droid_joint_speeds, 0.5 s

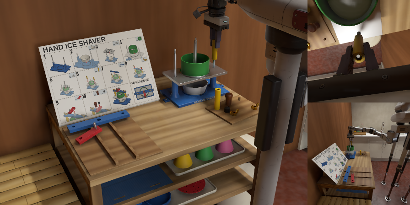R joints 53 101 -85 74 -80 98 -70, 823 -156 202, -1 0 -100, 100 4 -1, 21. Torso joints 580. Camera -430 697 740, 80 -36 -47, -43 -90 -2

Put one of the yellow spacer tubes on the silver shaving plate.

[0.03, -0.08, -0.06, 0.08, -0.07, -0.10, 0.03, 0.67, 0.000]
